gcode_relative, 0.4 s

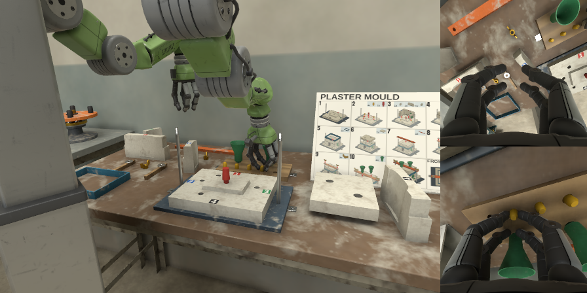R 524 66 36, 20 6 -98, -27 96 0, 12, tips 18 -13 147, 18 14 147, -18 11 147, -18 -13 147. L 383 324 227, 0 0 -100, 0 -100 0, 24, tips 18 20 146, 18 -20 147, -18 -20 147, -18 20 147. Base. Camera -123 -538 371, 58 76 -29, 79 -61 -4

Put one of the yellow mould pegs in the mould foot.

T1 G91 G1 X-0.5 Y-0.1 Z10.6 A0.0 B0.1 C-0.3 S10.8
T1 M100 (middle) 0.0 -3.8 0.1
T1 M100 (ring) 0.0 5.9 -0.1
T2 G91 G1 X0.0 Y0.0 Z0.0 A0.0 B0.0 C0.0 S25.2
